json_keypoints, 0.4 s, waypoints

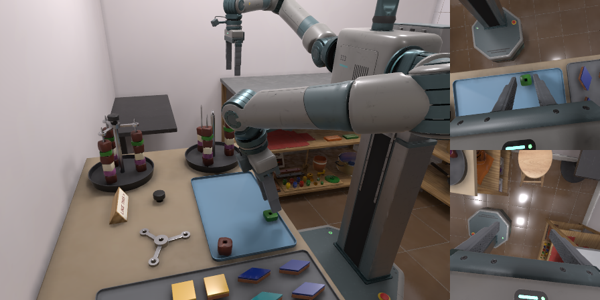R 408 -443 237, 0 0 -100, 0 -100 0, 128. L 510 281 56, -32 -1 -95, -2 100 0, 42. Base. Camera 775 837 496, -23 -87 -44, -97 25 1
{"right": {"points": [408.6, -443.2, 357.0, 408.3, -368.9, 237.2, 408.4, -516.9, 236.9]}, "left": {"points": [548.6, 282.3, 169.7, 509.2, 312.3, 56.1, 510.3, 249.9, 56.3]}, "base": [0.0, 0.0, 0.000]}

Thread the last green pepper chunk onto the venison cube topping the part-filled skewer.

{"right": {"points": [408.5, -444.2, 356.5, 408.3, -370.0, 236.6, 408.4, -518.0, 236.4]}, "left": {"points": [548.8, 282.5, 156.3, 508.7, 313.0, 43.0, 510.2, 250.5, 42.9]}, "base": [0.1, -0.4, 0.000]}
